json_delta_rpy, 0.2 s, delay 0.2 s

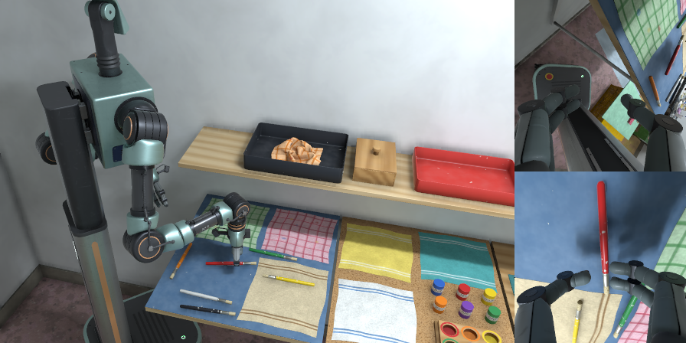R 311 -308 820, 1 0 -100, 48 88 0, 24, tips 0 -21 129, 12 20 130, -12 20 130. L 186 93 834, 14 -54 -83, 1 -84 55, 59, tips 0 39 146, 12 -38 146, -12 -38 146. Base. Camera -216 -1330 1975, 42 71 -56, 87 -49 2

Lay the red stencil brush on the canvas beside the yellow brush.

{"right": {"position": {"x": -3.3, "y": 3.7, "z": -6.5}, "rotation": {"roll": -0.2, "pitch": 0.1, "yaw": 0.1}}}
